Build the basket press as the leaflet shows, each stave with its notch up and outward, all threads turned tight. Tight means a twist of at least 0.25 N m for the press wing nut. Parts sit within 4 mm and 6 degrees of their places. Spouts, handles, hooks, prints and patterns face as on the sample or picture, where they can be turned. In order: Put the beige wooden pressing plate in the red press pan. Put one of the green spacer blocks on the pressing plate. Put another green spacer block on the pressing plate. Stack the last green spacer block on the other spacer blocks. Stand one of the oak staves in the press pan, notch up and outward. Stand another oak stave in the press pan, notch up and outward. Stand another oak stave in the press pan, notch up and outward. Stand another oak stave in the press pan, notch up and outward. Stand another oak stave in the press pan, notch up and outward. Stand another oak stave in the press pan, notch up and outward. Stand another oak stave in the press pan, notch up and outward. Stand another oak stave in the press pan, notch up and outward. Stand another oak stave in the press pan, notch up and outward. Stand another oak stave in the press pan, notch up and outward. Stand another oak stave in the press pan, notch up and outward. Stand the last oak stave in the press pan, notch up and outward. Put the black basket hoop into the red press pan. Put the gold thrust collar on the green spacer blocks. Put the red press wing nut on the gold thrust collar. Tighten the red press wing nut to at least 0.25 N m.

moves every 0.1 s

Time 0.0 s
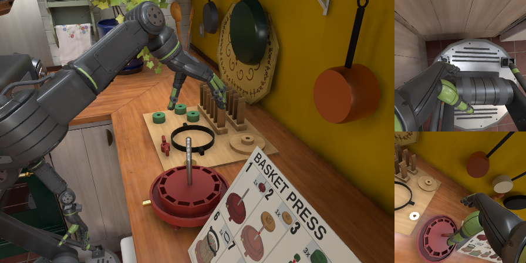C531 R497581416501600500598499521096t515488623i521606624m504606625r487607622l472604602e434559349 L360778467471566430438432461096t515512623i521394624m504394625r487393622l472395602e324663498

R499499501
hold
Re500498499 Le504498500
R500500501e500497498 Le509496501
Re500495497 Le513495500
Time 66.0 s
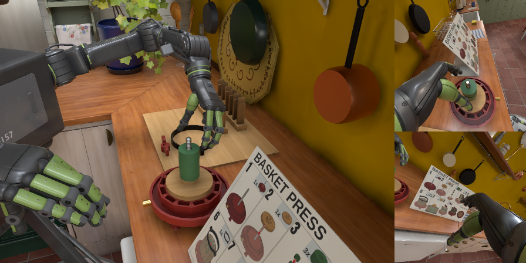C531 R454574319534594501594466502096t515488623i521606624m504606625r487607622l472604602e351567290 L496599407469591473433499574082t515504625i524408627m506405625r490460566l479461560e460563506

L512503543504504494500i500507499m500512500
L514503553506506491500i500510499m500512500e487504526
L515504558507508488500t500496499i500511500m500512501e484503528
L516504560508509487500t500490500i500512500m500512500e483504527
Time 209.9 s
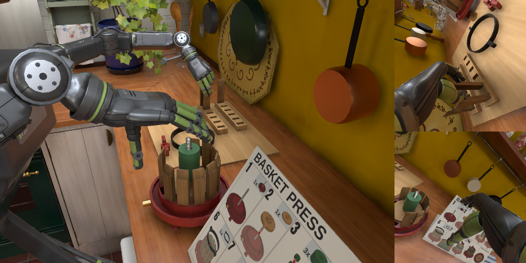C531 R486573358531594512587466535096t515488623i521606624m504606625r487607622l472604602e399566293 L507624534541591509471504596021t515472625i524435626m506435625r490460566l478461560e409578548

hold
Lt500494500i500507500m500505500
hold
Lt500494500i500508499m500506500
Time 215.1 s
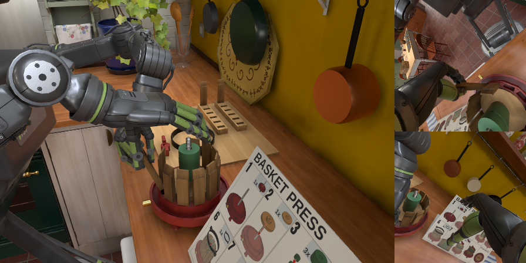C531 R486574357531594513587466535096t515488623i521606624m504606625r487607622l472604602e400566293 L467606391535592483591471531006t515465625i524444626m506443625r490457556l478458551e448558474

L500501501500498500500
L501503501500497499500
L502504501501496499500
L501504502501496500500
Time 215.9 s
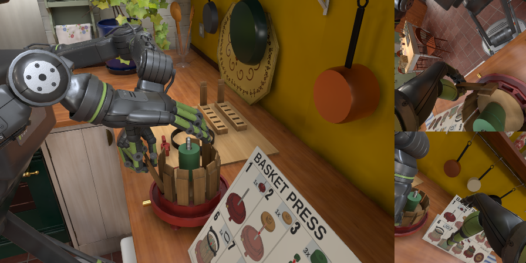C531 R486574357531594513587466535096t515488623i521606624m504606625r487607622l472604602e400566293 L469609391536592486588471537006t515465625i524444626m506443625r490457556l478458551e449559474

L498500502495502498500
L498499506495502498500
L497499508494502498500e501501514
L497500508494502498500e501502515
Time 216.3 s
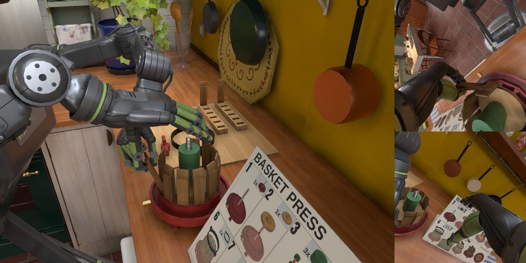C531 R486574357531594513587466535096t515488623i521606624m504606625r487607622l472604602e400566293 L468610393539589477588471536006t515465625i524444626m506443625r490457556l478458551e449560479

L497500507494502499500e501504514
L496499505496501500500
L495499503498500501500
L498498502499500504500
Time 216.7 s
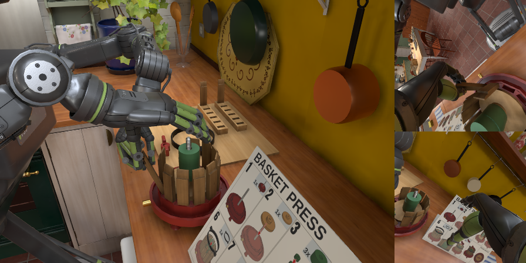C531 R486574357531594513587466535096t515488623i521606624m504606625r487607622l472604602e400566293 L467610394538588472589473537006t514465625i524444626m506443625r490457556l478458551e449561484

L503499503498500506500
L505499503498500506500
L505499504498500506500
L505498503498500506500
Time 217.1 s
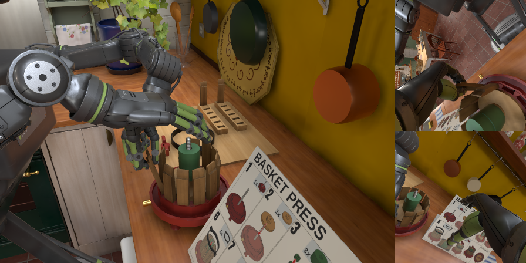C531 R486574357531594513587466535096t515488623i521606624m504606625r487607622l472604602e400566293 L469610395530590469591482537006t514465625i524444626m507443625r490457556l478458551e450565484

L505499503498500506500
L505499503498500506500
L505500504498500506500
L505501503498500506500
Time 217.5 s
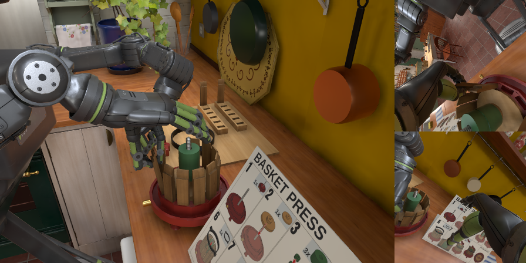C531 R486574357531594513587466535096t515488623i521606624m504606625r487607622l472604602e399566293 L472610396522592466592492538006t514465625i524444626m507443625r490457556l478458551e450569484

L504501503498500505500
L504501503498500505500
L504501504499500505500
L504501503499500505500
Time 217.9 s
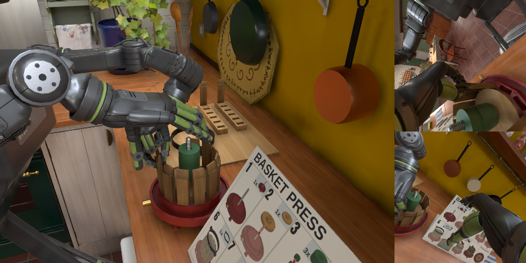C531 R486574357531594513587466535096t515488623i521606624m504606625r487607622l472604602e399566293 L474611397515592464593500538006t514465625i524444626m506443625r490457556l478458551e451572483

L503502503499500504500
L503503502499500502500
L502504502499500501500
L500504502
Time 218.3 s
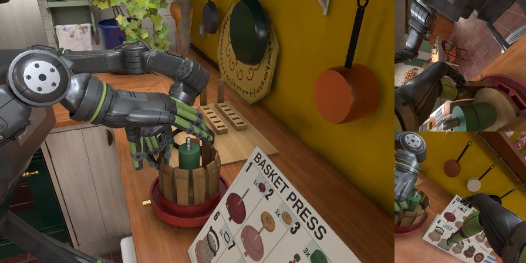C531 R486574357531594513587466535096t515488623i521606624m504606625r487607622l472604602e399566293 L475613397512592462592504538006t514465625i524444626m506443625r490457556l478458551e451574482

L499505502
L499505501
L499505501e500501498
L499504501e500498498
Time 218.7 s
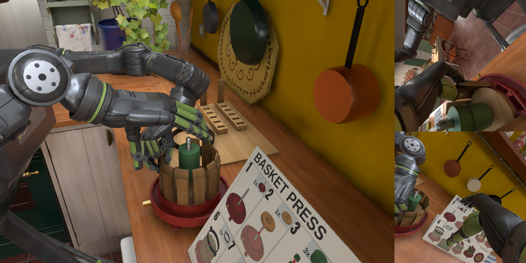C531 R486573357531594513587466535096t515488623i521606624m504606625r487607622l472604602e399566293 L475615397512592462592504538006t514465625i524444626m506443625r490457556l478458551e451575482

Le500498498
Lt505478491m499509496
hold
hold
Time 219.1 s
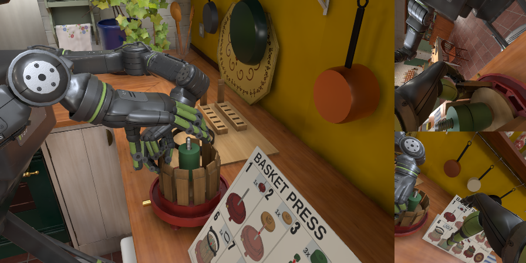C531 R486574357531594513587466535096t515488623i521606624m504606625r487607622l472604602e400567293 L475616397512592462592504538006t515465624i524444626m506443625r490457556l478458551e451575482

Lt503484495i498509497m500507497
Lt501494499i499503499m500502499
Lt500501500i500499500m500499500
Lt500503500i500497500m500497500
Lt500505500i500495500m500495500
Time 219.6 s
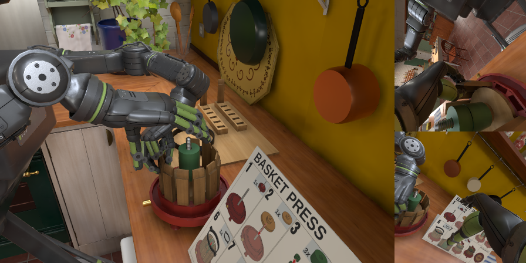C531 R486574357531594513587466535096t515488623i521606624m504606625r487607622l472604602e400566293 L475616397512592462592504538011t514467625i524442626m506441625r490457556l478458551e451575482

Lt501506499i500492499m500493499r500502504l500501504
Lt500503500i500494500m500496500r500501503l500501503
Li500497500r500502507l501502506
Lt500499500l501501503
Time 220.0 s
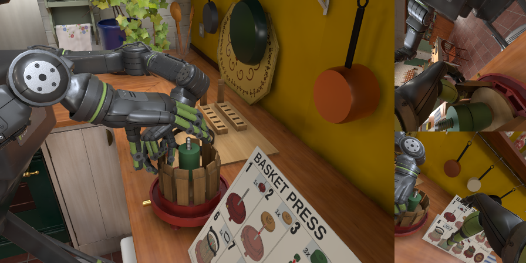C531 R486574357531594513587466535096t515488623i521606624m504606625r487607622l472604602e400566293 L475616397512592462592504538022t515472625i524435626m507435625r490459560l478460555e451575482

Lr500500504l500500503
L499498501r500500502l500500502
L499492501r500500502
L499485501
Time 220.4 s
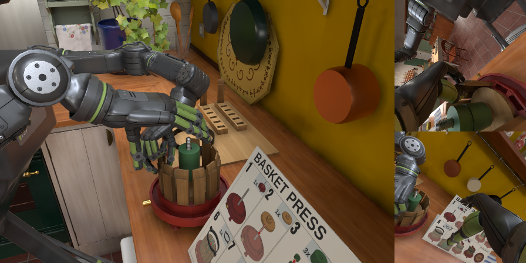C531 R486574357531594513587466535096t515488623i521606624m504606625r487607622l472604602e400567293 L475615397512592462592504538021t515471624i524435626m507435625r490460565l478461558e451574482

L498474502r500500501l501500501
L498465502
L498461501
L499463501e498480491
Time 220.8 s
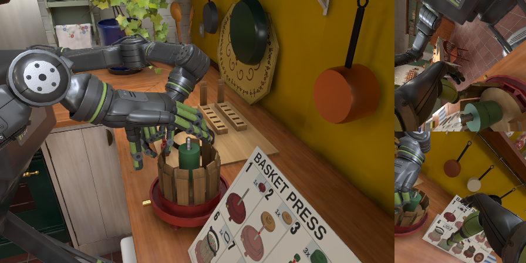C531 R486574357531594513587466535096t515488623i521606624m504606625r487607622l472604602e400567293 L475604397512592462592504538021t515471624i524435626m507435625r490460566l479461559e450568481

L499471501e498483492
L499480501e498488494
L498490501
L499496502
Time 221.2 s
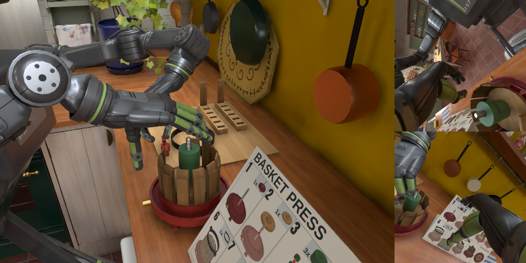C531 R486574357531594513587466535096t515488623i521606624m504606625r487607622l472604602e400566293 L475593397512592462592504538021t515471624i524435626m507435625r490460566l479461559e449563479

hold
L499499501500500500500
hold
hold
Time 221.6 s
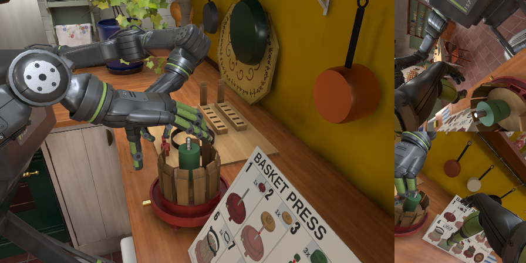C531 R486574357531594513587466535096t515488623i521606624m504606625r487607622l472604602e400566293 L475592397512592463592504538021t515471624i524435626m507435625r490460566l479461559e449563479

L499499502500499500500
L500500505502498500500
L503501509504495501500
L505501513506492501500e500502505
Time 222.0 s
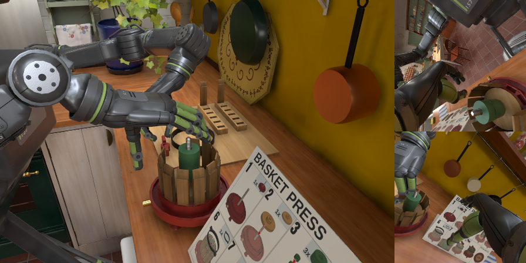C531 R486574357531594513587466535096t515488623i521606624m504606625r487607622l472604602e400566293 L476593399512594467590503543021t515471624i524435626m507435625r490460566l479461559e449562480

L507501516507489501500e502504505
L509502519509487502500e500503507
L510503523510484503500e500502510
L512503527512480503500e499502514
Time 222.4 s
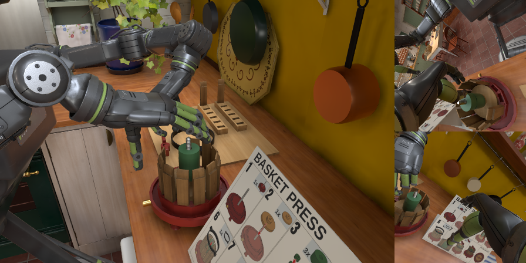C531 R486574357531594513587466535096t515488623i521606624m504606625r487607622l472604602e400566293 L481595409514598483579499562021t515471624i524435626m507435625r490460566l479461559e449564484

L513503529513478502500e500503513
L514502532513475502500e499503516
L515502535513472503500e498503518
L516501538513468503500e497503520
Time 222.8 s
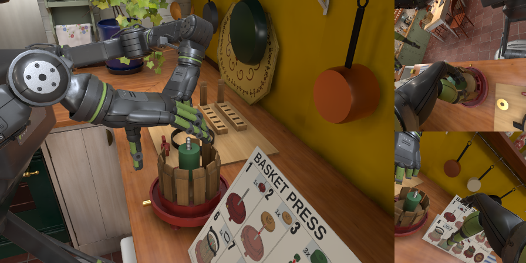C531 R486574357531594513587466535096t515488623i521606624m504606625r487607622l472604602e399566293 L487596424511599508549488586021t515471624i524435626m507435625r490460566l479461559e449565491

L516501539513466502500e496504521
L516500540512463502500e497504519
L516499541510461501500e496504521
L516499543509459501500e494504523
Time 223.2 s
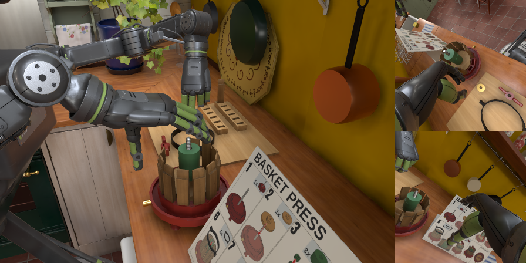C531 R486574357531594513587466535096t515488623i521606624m504606625r487607622l472604602e399566293 L493596442498596527497473596021t515471624i524435626m507435625r490460566l479461559e447567501

L515498544508458500500e494504522
L515497544507456499500e492505523
L516495544504455497500e493504521
L515494544503455496500e490504523
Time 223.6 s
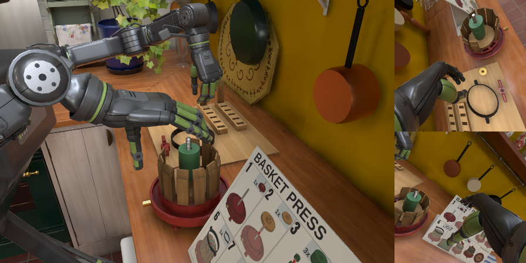C531 R486574357531594513587466535096t515488623i521606624m504606625r487607622l472604602e399566293 L499595461481594527439467572021t515471624i524435626m507435625r490460566l479461559e443568511

L514494544501456495500e491505521
L514492544499457493500e490505521
L513493544498458492500e490505519
L512490543497459492500e489504518
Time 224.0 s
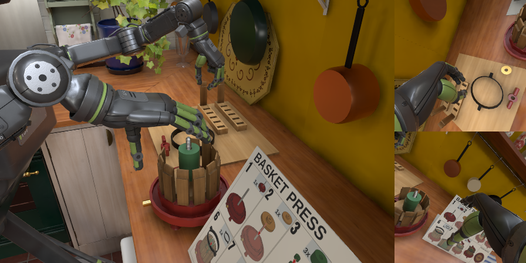C531 R486574357531594513587466535096t515488623i521606624m504606625r487607622l472604602e399567293 L504593477477596515407474528021t515471624i524435626m507435625r490460566l479461559e438570521

L510489541497461491500
L509488540496464490500
L507490538496467489500
L506489536495470489500
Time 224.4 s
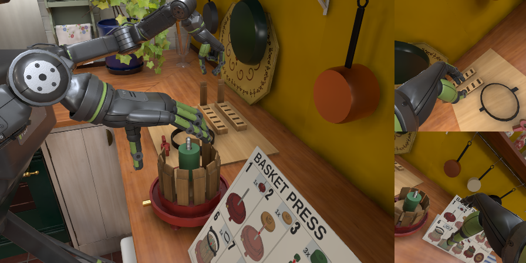C531 R486574357531594513587466535096t515488623i521606624m504606625r487607622l472604602e399566293 L509588496491600498405491470021t515471624i524435626m507435625r490460566l479461559e433571528

L504489533495473489500
L503489529496477490500
L502490525497480491500e494504507
L501491521497484493500e497504504
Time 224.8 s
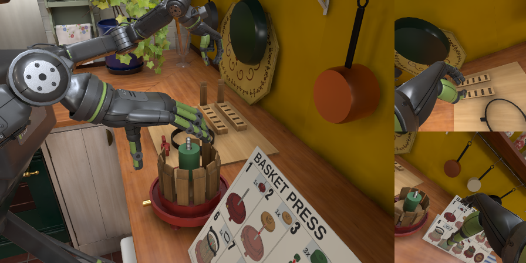C531 R486574357531594513587466535096t515488623i521606624m504606625r487607622l472604602e399567293 L510584508507599492419501441021t515471624i524435626m507435625r490460566l479461559e429572532

L500493517498488494500
L500494512498491495500
L499497507499495497500
hold
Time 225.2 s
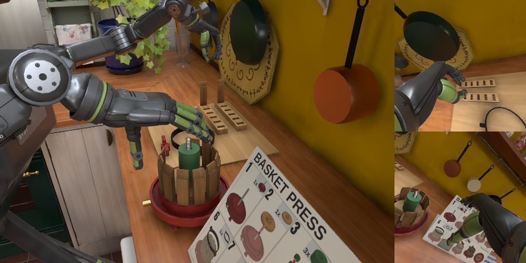C531 R486574357531594512587466535096t515488623i521606624m504606625r487607622l472604602e399566293 L511582512514599491426504432021t515471624i524435626m507435625r490460566l479461559e427573534

hold
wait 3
L499499499
hold
hold
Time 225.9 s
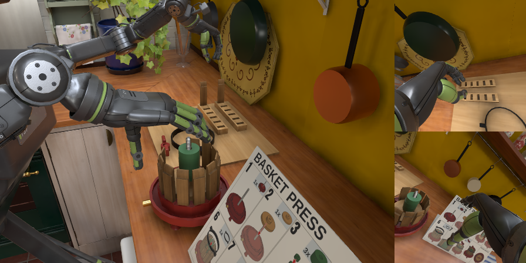C531 R486574357531594512587466535096t515488623i521606624m504606625r487607622l472604602e399566293 L511582511514599491426504433021t515471624i524435626m507435625r490460566l479461559e427573534

hold
L501503508499497500500
L503509515499493499500
L506515523498484498500
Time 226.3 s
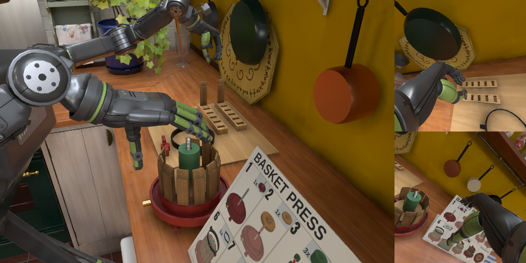C531 R486574357531594513587466535096t515488623i521606624m504606625r487607622l472604602e399566293 L512583514514599491429504430021t515471624i524435626m507435625r490460566l479461559e427574534

L507519528497476497500
L508520530497471496500
L509521530498470496500
L509520530499470496500
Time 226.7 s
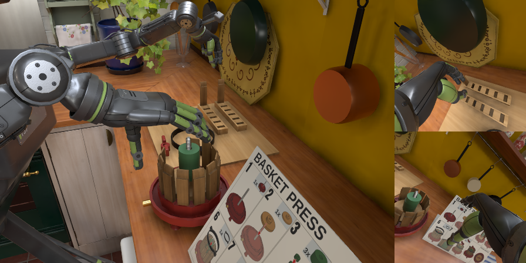C531 R486573357531594512587466535096t515488623i521606624m504606625r487607622l472604602e399566293 L516593527523597495463504407021t515471624i524435626m507435625r490460566l479461559e429577533

L508521529499470496500
L508520529499470495500e512503485
L509521528500471495500e514501481
L509522528501472495500
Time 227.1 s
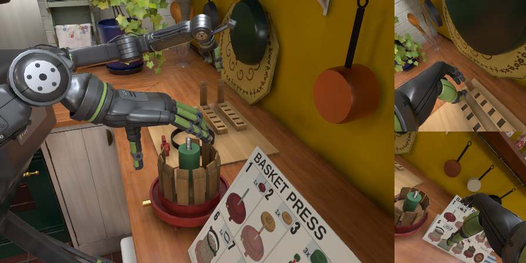C531 R486574357531594512587466535096t515488623i521606624m504606625r487607622l472604602e399566293 L520602540530595506507504400021t515471624i524435626m507435625r490460566l479461559e434579526

L508523526501474496500
L505521519501482497500
L502517512501492498500
L499510506
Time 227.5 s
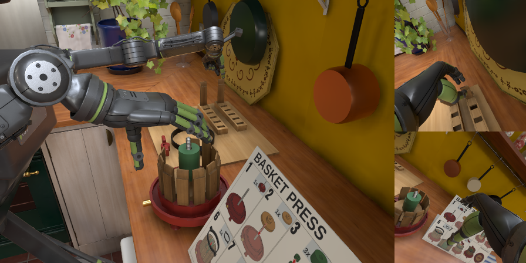C531 R486574357531594512587466535096t515488623i521606624m504606625r487607622l472604602e399566293 L522610549531594515533504406021t515471624i524435626m507435625r490460566l479461559e439581518

L498502502500500500500
hold
hold
hold
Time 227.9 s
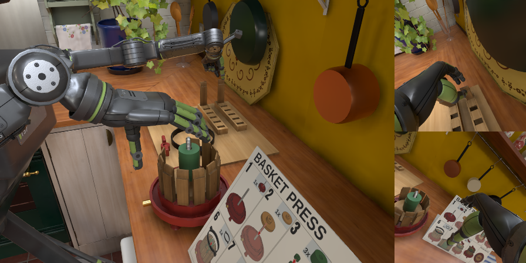C531 R486573357531594512587466535096t515488623i521606624m504606625r487607622l472604602e399566293 L522612550531594515534504406021t515471624i524435626m507435625r490460566l479461559e440581518

hold
L500506500
L500513499500501500500
L500519499500502500500
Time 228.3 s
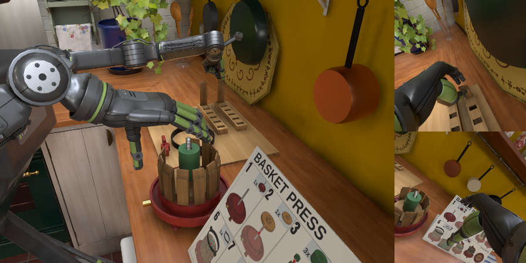C531 R486574357531594513587466535096t515488623i521606624m504606625r487607622l472604602e399566293 L523614550531594515533504406021t515471624i524435626m507435625r490460566l479461559e440583518

L499521501500503500500
L498518501
L498513500
L499506500500501499500
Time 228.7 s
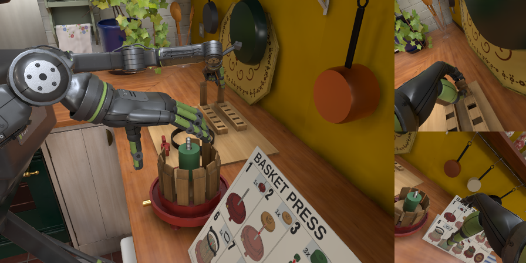C531 R486574357531594512587466535096t515488623i521606624m504606625r487607622l472604602e399566293 L523622550531594514530504405021t515471624i524435626m507435625r490460566l479461559e438587519

hold
hold
L498499500
hold
Lt500495500i499507500m500505500
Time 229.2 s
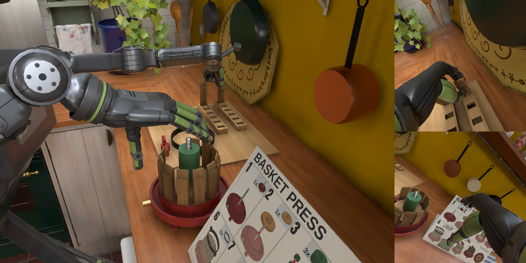C531 R486574357531594513587466535096t515488623i521606624m504606625r487607622l472604602e399566293 L523624549532594514530504405021t515471624i524435626m507435625r490460566l479461559e438588520

hold
Lt500495500i500507500m500505500
Lt500495500i500507499m500505500
Lt500500499i500502499m500505500
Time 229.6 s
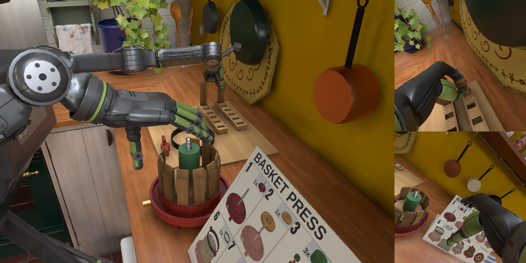C531 R486574357531594513587466535096t515488623i521606624m504606625r487607622l472604602e399566293 L523624549532594514530504405010t515467625i524442626m507441626r490460566l479461559e438588520

Lt500500499
Lt501490497i499505498m499503498
Lt502481495i499509498m499505497r500500497l500500498
Lt502476492i498511497m499507496
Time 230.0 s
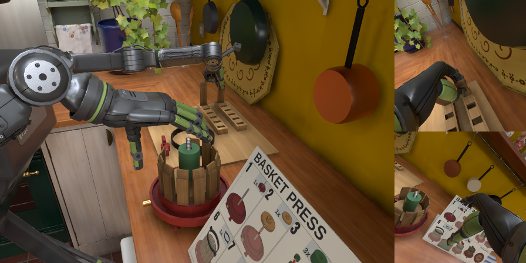C531 R486574357531594512587466535096t515488623i521606624m504606625r487607622l472604602e399566293 L523624549532594514530504405007t515466624i524443626m506443625r490460565l479461559e438588520

Lt502479492i497511496m500509495r500500497l501500497
L498497500i497512495r500500497
L499491500l501499498
L498483499r500500497l500500498
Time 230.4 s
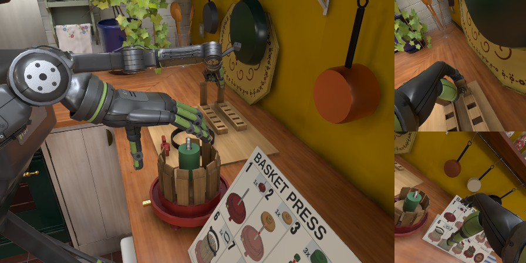C531 R486574357531594512587466535096t515488623i521606624m504606625r487607622l472604602e399566293 L523623549532594514530504405006t515465624i524444626m507443625r490460562l479461556e438587520

L496475494500501500500
L493471488500503500500r500499497l500500498
L488476477501509500500e490495516
L482483468502516500500e484502524
